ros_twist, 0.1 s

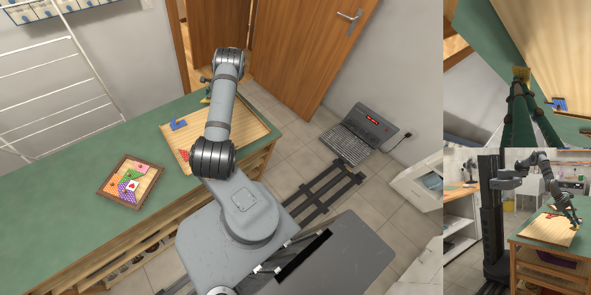R 721 -275 89, 58 10 -81, -80 -14 -59, 17. Base. Camera -3 130 840, 45 -30 -84, -56 -83 0

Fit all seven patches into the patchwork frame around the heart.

twist: {linear: {x: 0.000, y: 0.000, z: 0.000}, angular: {x: 0.00, y: 0.00, z: 0.00}}
gripper: {position: 0.013}
cmd_vel: {linear: {x: 0.000, y: 0.000}, angular: {z: 0.00}}
